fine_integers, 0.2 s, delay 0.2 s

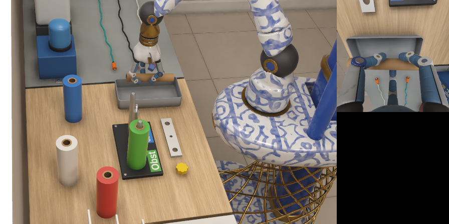R 446 -125 100, 2 3 -100, 91 -42 1, 35, tips 0 -26 146, 21 12 145, -24 13 146. Base. Camera 597 1152 1212, -14 -70 -70, -99 9 11
44605,-12476,9977,-26353,-16840,-484,3525,0,-2556,14614,2141,1167,14535,-2351,1311,14612,0,0,0

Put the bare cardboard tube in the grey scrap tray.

44573,-12600,9292,-26576,-16845,-134,2051,0,-2440,14542,1942,1065,14437,-1861,1110,14485,-13,-9,1
